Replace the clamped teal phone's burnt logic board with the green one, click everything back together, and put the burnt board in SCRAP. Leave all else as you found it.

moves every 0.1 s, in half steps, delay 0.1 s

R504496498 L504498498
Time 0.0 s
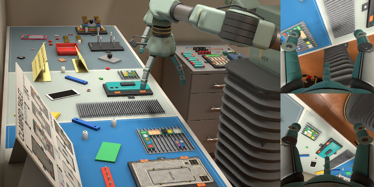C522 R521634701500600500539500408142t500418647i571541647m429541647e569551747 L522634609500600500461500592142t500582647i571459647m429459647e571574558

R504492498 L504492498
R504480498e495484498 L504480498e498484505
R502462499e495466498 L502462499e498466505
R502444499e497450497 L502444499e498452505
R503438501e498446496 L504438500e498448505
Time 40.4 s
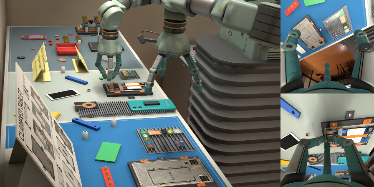C522 R479655666500600497593499464012t500486646i512507646m488507646e509587730 L526614552500600500478500598142t500582647i571459647m429459647e577557502

R505522513499484498500
R504528505500490500500
R503526501500496500500
R503520501
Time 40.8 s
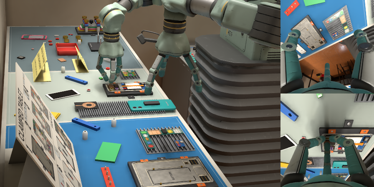C522 R480659668501600497596498472013t500486646i513507647m488507647e511588733 L526614552500600500478500598142t500582647i571459647m429459647e576557502

R503510501
R503504501
hold
Ri499500500
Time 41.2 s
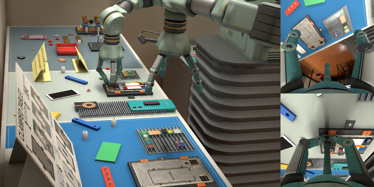C522 R480661668501600496596498473012t500486646i513507647m489507646e511590733 L526614551500600500478500598142t500582647i571459647m429459647e576557502

Rt500505498i493496497m505497498
Rt500511495i485492492m513492493
Rt500517491i479488485m521488486
Rt500511494i484491489m515491490
Rt500515490i478487483m521488484
Rt500517489i476486481m523487482
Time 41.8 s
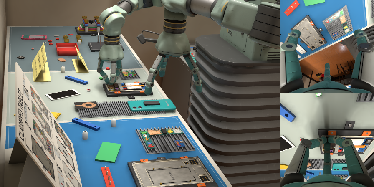C522 R481661668501600496596498472004t500490644i509505645m492505645e511590733 L526614552500600500478500598142t500582647i571459647m429459647e576557502

Rt500518489
Rm523487481
Ri475486480
hold
R500498500
R500494500
R500490500
R500486500
R500480500
R501480502t500515490i478487483m521488484
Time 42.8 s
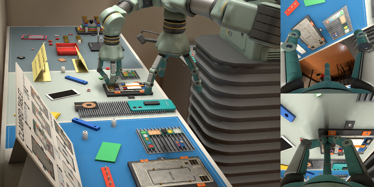C522 R480661668501600497596498472003t500491645i509505645m492505644e511590733 L526614552500600500478500598142t500582647i571459647m429459647e576557502

R503480501t500513492i480489486m518489487
R503474501t500511493i483490488m516491489
R503474501
R503482501
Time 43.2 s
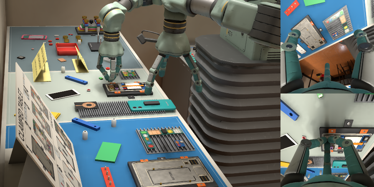C522 R480657668501600496596498472003t500490645i509505645m492504644e511588733 L526614552500600500478500598142t500582647i571459647m429459647e576557502

hold
hold
hold
R501496497500502500500
R501496491500506500500
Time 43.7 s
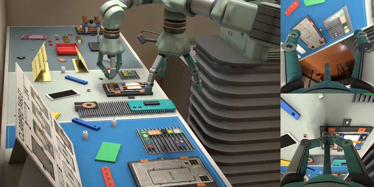C522 R480655669501600497596498472004t500490644i509505645m492504644e511587733 L526614552500600500478500598142t500582647i571459647m429459647e576557502

R503496475500508500500
R506496457500510500500
R506496431500512500500
R508496408500512500500
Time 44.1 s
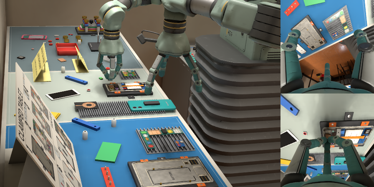C522 R481655663501600496595498467004t500490644i509505645m492504644e509587730 L526614552500600500478500598142t500582647i571459647m429459647e576557502

R508498393500512500500
R511498383500510500500
R510498381500512500500
R511498383499512503500
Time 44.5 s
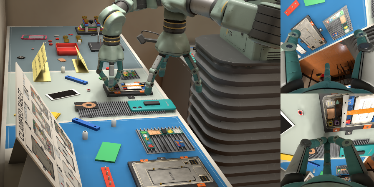C522 R481655644501600497592498461004t500490644i509505645m492504644e503589715 L526614552500600500478500598142t500582647i571459647m429459647e576557502

R509498395499512503500
R508498408498510501500
R506504435500512500500
R504514457500512500500
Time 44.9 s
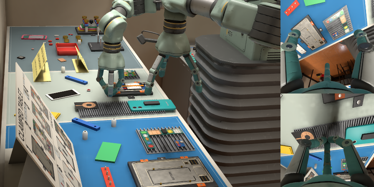C522 R483655625500600497589498454004t500490644i509505645m492504644e500590697 L526614551500600500478500598142t500582647i571459647m429459647e576557502

R503526481500510500500
R503532492498506501500
R503530501498504501500
R503524501
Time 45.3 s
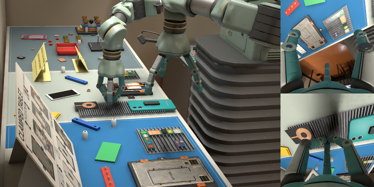C522 R483660620500600497586498449004t500490644i509505645m492504644e500593691 L526614551500600500478500598142t500582647i571459647m429459647e577557502

R501512502t500507496i488493492m511494493
Rt500499500i498499498m501500499
Rt500493502i505503501m494504502
Rt500492502i507504502m492505502
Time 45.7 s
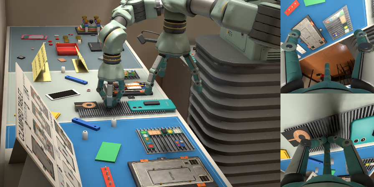C522 R483663620500600496586498448004t500489645i509505645m492504644e500596690 L526614551500600500478500598142t500582647i571459647m429459647e577557502

hold
Ri503502501m496502501
hold
hold
R502486504t500501500
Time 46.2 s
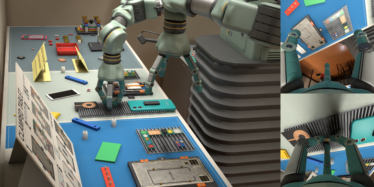C522 R483663620500600496586498448019t500482647i515508647m485509646e500596690 L526614551500600500478500598142t500582647i571459647m429459647e577557502

R502476504t500500501i501501500
R502462510500504500500t500500501
R502458521502510499500t500499500
R499464541502512499500t500500499
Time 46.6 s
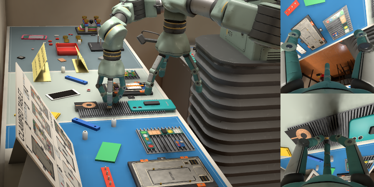C522 R483659621500600496585498447020t500482647i516509647m485509646e500594691 L526614551500600500478500598142t500582647i571459647m429459647e577557502

R498478565502514499500
R496490592502512499500
R496494612502514499500
R496498624502512499500
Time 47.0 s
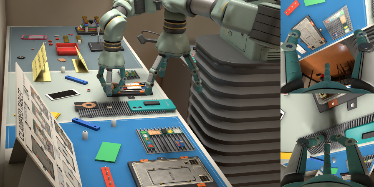C522 R482655633500600498580499441020t500482646i516509647m485509646e500591700 L526614551500600500478500598142t500582647i571459647m429459647e577557502

R496498624502512499500
R496498614502512499500
R497498594503514501500
R499504567503514501500
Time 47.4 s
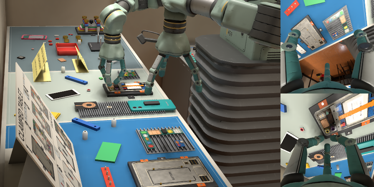C522 R481655655500600499575499434020t500482646i516509647m485509646e505590720 L526614552500600500478500598142t500582647i571459647m429459647e577557502

R499510541502512499500
R499520520502510499500
R501526508
R502528504
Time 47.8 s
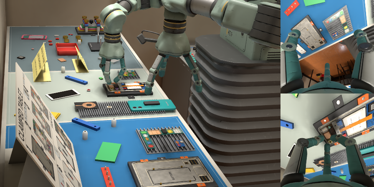C522 R481657662500600500570500429020t500482646i516509647m485509646e508591727 L526614552500600500478500598142t500582647i571459647m429459647e577557502

R501522502500502500500
R502512499
hold
hold
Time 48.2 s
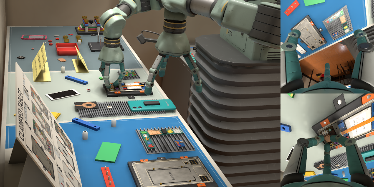C522 R481661662500600500569500428019t500482646i515508646m485508646e508593727 L526614552500600500478500598142t500582647i571459647m429459647e576557502

R503502501
Rt500505498i494497498m505497498
Rt500511495i486493493m513493493
Rt500517491i479488487m521489487
Rt500512494i483491489m517491489
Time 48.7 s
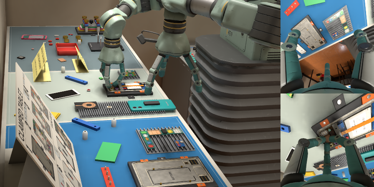C522 R481661662500600500569500428011t500487644i512507645m488506645e508593727 L526614552500600500478500598142t500582647i571459647m429459647e576557502

Rt500517490i476487483m524487483
Rt500520488i473485479m527485479
Ri472484478
Rt500521487m528485478
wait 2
R503496501
R501492502
R501488502
R501484502
R503480501
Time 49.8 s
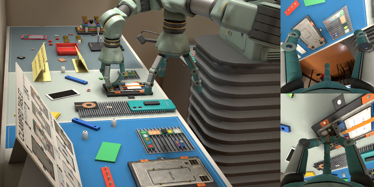C522 R481661662500600500569500428011t500487644i512507645m488506645e508593727 L526614552500600500478500598142t500582647i571459647m429459647e576557502

R503484501
R503482501
R500474500
R500472500
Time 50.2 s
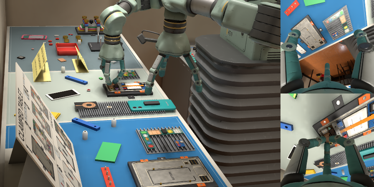C522 R481658662500600500569500428011t500487644i512507645m488506645e508592727 L526614552500600500478500598142t500582647i571459647m429459647e577557502

hold
R503492501
hold
hold
R504496498500506500500
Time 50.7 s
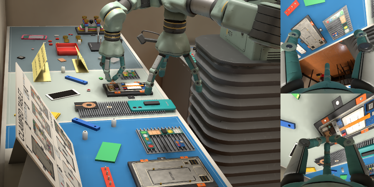C522 R481655662500600500569500428011t500487644i512507645m488506645e508590727 L526614552500600500478500598142t500582647i571459647m429459647e576557502

R503496492500512500500
R507496475500518500500
R511498457500520500500
R515498431500522500500
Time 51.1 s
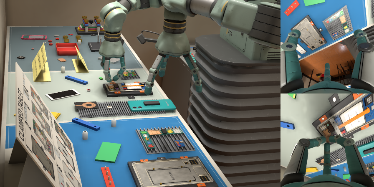C522 R481655660500600500564500423011t500487644i512507645m488506645e507590726 L526614552500600500478500598142t500582647i571459647m429459647e576557502

R518498411500522500500
R522498394500524500500
R525498386501522502500
R526496384501522502500
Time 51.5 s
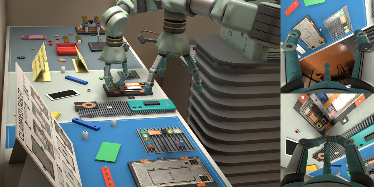C522 R484655643500600500552500414011t500487644i512507645m488506645e503592714 L526614552500600500478500598142t500582647i571459647m429459647e576557502

R525496386500522500500
R521496397498524501500
R519500413498524501500
R515506436498522501500
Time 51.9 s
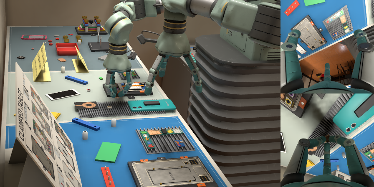C522 R488655623500600500539500408011t500487644i512507645m488506645e500594694 L526614551500600500478500598142t500582647i571459647m429459647e576557502

R511514459498522501500
R505524481500518500500
R504530494500514500500
R501530502500508500500
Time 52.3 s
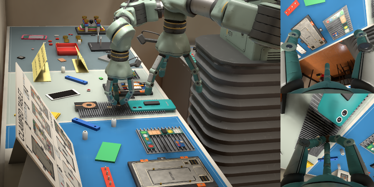C522 R489658615500600500527500404011t500487644i512507645m488506645e500598685 L526614551500600500478500598142t500582647i571459647m429459647e576557502

R503524503t500520487
R501512502t500514492i479488486m521489486
Rt500502498i494497496m506497496
Rt500493502i505503501m495503501
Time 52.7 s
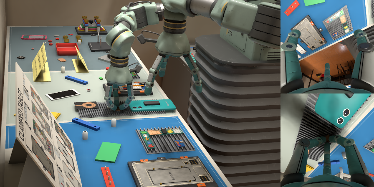C522 R489662615500600500524500403011t500487644i512507645m488506645e501601685 L526614551500600500478500598142t500582647i571459647m429459647e576557502

Rt500491503i506504502m493505502
Rt500491503i507505502m492506503
Rt500496501i504503501m496503501
Ri501501500
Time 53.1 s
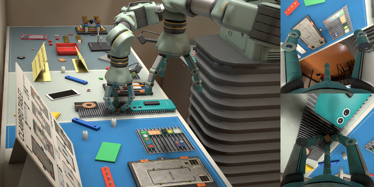C522 R489663615500600500525500403026t500478647i518510647m482511647e501601684 L526614551500600500478500598142t500582647i571459647m429459647e577557502

Rt500501500
Rt500501500
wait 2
R503480501
R502458504
R502434504
R501424508
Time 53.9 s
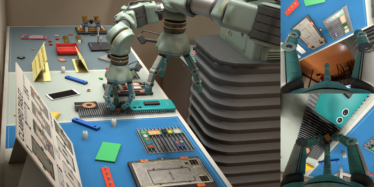C522 R489660615500600500525500403027t500479647i518511647m482511646e501599685 L526614551500600500478500598142t500582647i571459647m429459647e576557502

R500436515500492500500
R498456522500482500500
R497474529500470500500
R496484532500462500500
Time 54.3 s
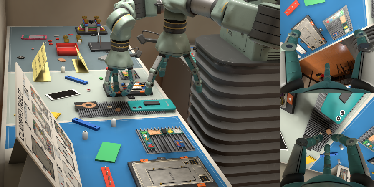C522 R489649617500600500529500404027t500479647i518511647m482511646e499592687 L526614551500600500478500598142t500582647i571459647m429459647e576557502

R495490536500458500500
R496496538500458500500
R497498540500458500500
R497498540500458500500
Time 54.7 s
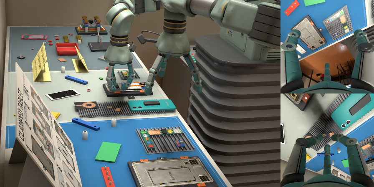C522 R488647623500600500551500414027t500479647i518511647m482511646e499588693 L526614551500600500478500598142t500582647i571459647m429459647e576557502

R495496541500456500500
R495498541500456500500
R496498543500458500500
R495498541500458500500
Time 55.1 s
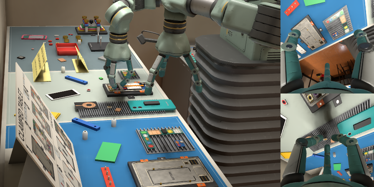C522 R487647630500600500573500431027t500479647i518511647m482511646e499586699 L526614551500600500478500598142t500582647i571459647m429459647e577557502

R495496541500458500500
R495498541500458500500
R497498540500458500500
R495498541500456500500
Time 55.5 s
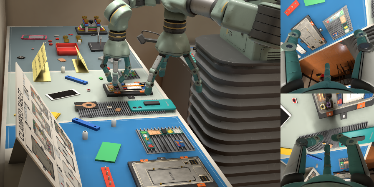C522 R486647637500600500588500453027t500479647i518511647m482511646e500584706 L526614551500600500478500598142t500582647i571459647m429459647e577557502

R495498541500456500500
R495496541500458500500
R495498541500458500500
R495498541500458500500
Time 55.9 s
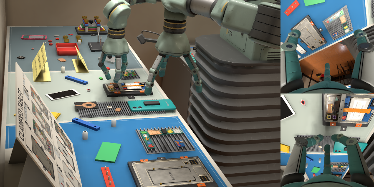C522 R485647644500600500598500479027t500479647i518511647m482511646e502581713 L526614551500600500478500598142t500582647i571459647m429459647e577557502

R495498541500458500500
R497498540500458500500
R497498540500458500500
R498496538500460500500
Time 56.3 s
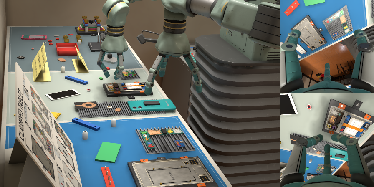C522 R484647651500600500600500505027t500479647i518511647m482511646e504579719 L526614552500600500478500598142t500582647i571459647m429459647e577557502

R497496525500472500500
hold
R502498504
hold
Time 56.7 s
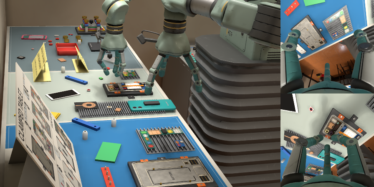C522 R483647656500600500597500524027t500479647i518511647m482511646e505578723 L526614552500600500478500598142t500582647i571459647m429459647e577557502

hold
Rt500497501i502501501m498501501
Rt500482505i515509505m485508505
Rt500465505i534519505m466519505
Rt500448499i545526500m455526500
Rt500459496i539522495m461523495
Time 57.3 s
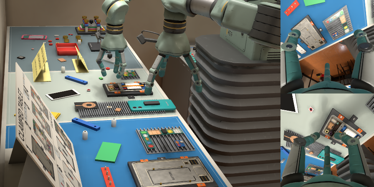C522 R483647656500600500597500524060t500462652i532519651m468518651e505578723 L526614552500600500478500598142t500582647i571459647m429459647e576557502

Rt500474494
hold
hold
hold
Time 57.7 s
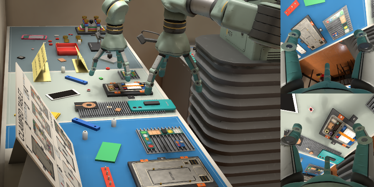C522 R483647656500600500597500524142t500420647i570540647m430541647e505578723 L526614552500600500478500598142t500582647i571459647m429459647e577557502

Rt500499500
hold
Rt500512500i493496500m508495500
Rt500513500i490494500m511494500
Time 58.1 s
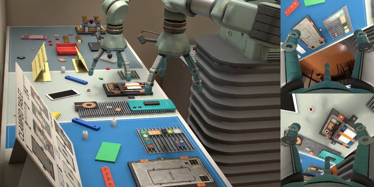C522 R483647656500600500597500524142t500418647i571541647m429541646e505578723 L526614552500600500478500598142t500582647i571459647m429459647e577557502

Rt500511500i490495500m510494500
Rt500507500i491495500m510494500
Rt500506500i490495500m510494500
Rt500505500i491495500m510494500
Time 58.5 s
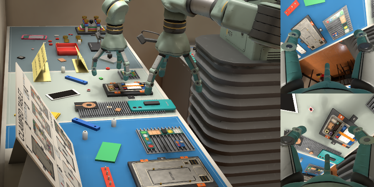C522 R483647656500600500597500524117t500433647i558533647m443533647e505578723 L526614552500600500478500598142t500582647i571459647m429459647e577557502

Rt500505500i491495500m510494500
Rt500506500i491494500m510494500
Rt500507500i490494500m510494500
Rt500508500i490494500m510494497
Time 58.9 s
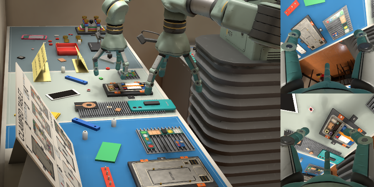C522 R483647656500600500597500524094t500440647i547527647m455526647e505578723 L526614552500600500478500598142t500582647i571459647m429459647e577557502

Rt500509500i490494496m510494493
Rt500509500i490494491m510494489
Rt500508500i489494487m511494489
Rt500511494i490494490m510494493
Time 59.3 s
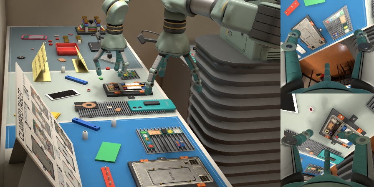C522 R483647656500600500597500524066t500451647i533519641m469518638e505578723 L526614552500600500478500598142t500582647i571459647m429459647e577557502

Rt500512490i490495494m510495496
Rt500511488i491495498m508495499
Rt500512491i491495499m511494499
Rt500509495i490494500m505497500
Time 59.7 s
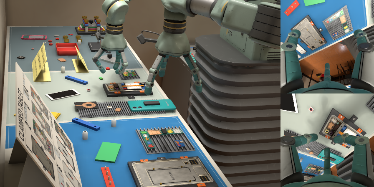C522 R483647656500600500597500524039t500466636i522513633m480512633e505578723 L526614552500600500478500598142t500582647i571459647m429459647e577557502

Rt500507498i495497500m505497500
Rt500505500i495497500m503498500
Rt500505500
Rt500506500
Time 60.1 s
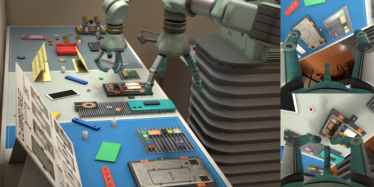C522 R483647656500600500597500524023t500475633i514508633m486508633e505578723 L526614552500600500478500598142t500582647i571459647m429459647e577557502

Rt500507500
Rt500506500
Rt500505500
Rt500501498i497498498m503498498
